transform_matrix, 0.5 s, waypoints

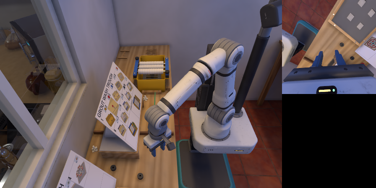R 336 -335 200, 0 0 -100, 65 -76 0, 40. Base. Camera 802 -318 964, -73 -10 -67, -7 99 -8
matrix: 0.762 0.648 -0.003 0.336 0.648 -0.762 0.002 -0.335 -0.001 -0.004 -1.000 0.200; gripper: 0.040
base: 0.000 0.000 0.000

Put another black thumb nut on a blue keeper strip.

matrix: 0.282 0.959 -0.006 0.364 0.959 -0.282 0.013 -0.426 0.011 -0.009 -1.000 0.082
